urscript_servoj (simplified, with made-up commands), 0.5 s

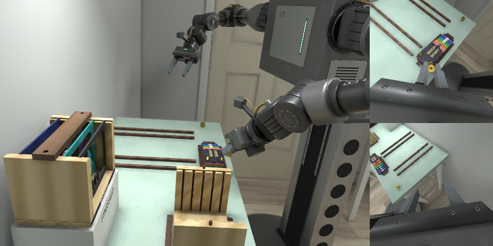R joints 105 93 -115 134 -38 -2 -99, 415 -366 167, 50 50 -71, 71 -71 0, 63. L joints 85 66 -122 136 -18 -13 -114, 370 199 80, 22 -67 -71, -95 -32 0, 16. Torso joints 706. Camera 662 876 441, -22 -90 -37, -98 21 6
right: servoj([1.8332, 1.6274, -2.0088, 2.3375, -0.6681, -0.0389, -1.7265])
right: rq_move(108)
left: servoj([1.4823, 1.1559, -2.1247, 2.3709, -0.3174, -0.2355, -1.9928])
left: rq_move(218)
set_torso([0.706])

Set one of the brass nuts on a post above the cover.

right: servoj([1.8325, 1.6261, -2.0097, 2.3347, -0.6668, -0.0374, -1.7276])
left: servoj([1.4654, 1.1226, -2.1174, 2.3625, -0.3053, -0.2587, -1.9840])
left: rq_move(230)
